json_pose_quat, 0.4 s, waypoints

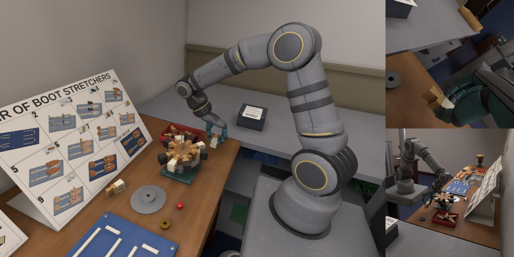R 344 -161 72, 1 0 -100, -99 -13 -1, 13, tips 13 26 105, 20 52 105, 5 52 105. Base. Camera 209 430 486, 30 -80 -53, -92 -38 6
{"arm": {"position": [0.344, -0.161, 0.072], "rotation": [0.002, -0.752, 0.659, -0.003], "gripper": 0.013, "thumb": [0.013, 0.026, 0.105], "index": [0.020, 0.052, 0.105], "middle": [0.005, 0.052, 0.105]}, "base": [0.000, 0.000, 0.000]}

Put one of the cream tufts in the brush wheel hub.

{"arm": {"position": [0.348, -0.095, 0.132], "rotation": [0.002, -0.900, 0.436, 0.004], "gripper": 0.000, "thumb": [0.015, 0.042, 0.099], "index": [0.019, 0.045, 0.102], "middle": [0.005, 0.043, 0.102]}}
